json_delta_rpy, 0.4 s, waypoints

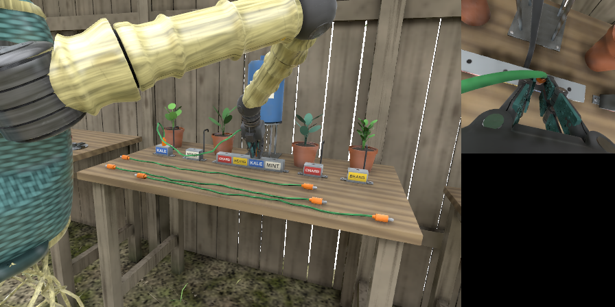R 892 -94 77, 50 15 -85, 29 -96 0, 17. Camera -116 -751 377, 76 60 -25, 62 -78 3

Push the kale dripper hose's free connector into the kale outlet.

{"arm": {"position": {"x": 0.8, "y": 0.2, "z": -19.2}, "rotation": {"roll": -0.5, "pitch": 2.4, "yaw": 0.1}, "grip": 0.00}}
